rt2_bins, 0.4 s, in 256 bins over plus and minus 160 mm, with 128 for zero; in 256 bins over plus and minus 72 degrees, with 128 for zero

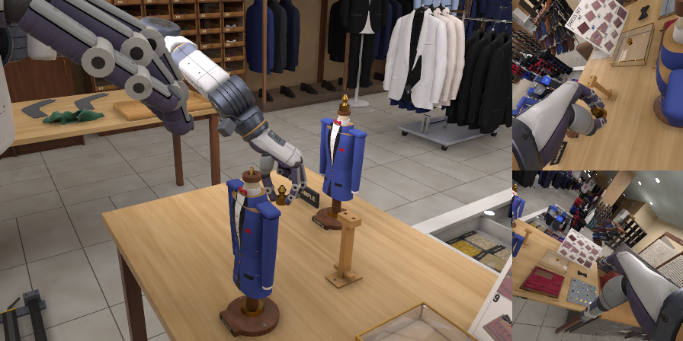R 449 -431 1367, 32 11 -94, 89 32 34, 96, tips 15 -12 123, 21 106 124, 4 106 125, -13 107 122, -28 104 102. L 611 151 1039, 1 -1 -100, -97 24 -1, 15, tips 15 -32 124, 24 -62 125, 6 -62 125, -10 -43 56, -22 -42 51. Camera 551 -670 1458, 1 92 -40, 100 -1 0

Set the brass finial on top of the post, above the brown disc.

0 128 128 128 128 128 128 0 128 128 128 128 128 128 128 128 128 128 128 128 128 128 128 108 90 189 129 128 147 253 128 128 128 128 128 128 128 128 128 128 128 128 128 128 128
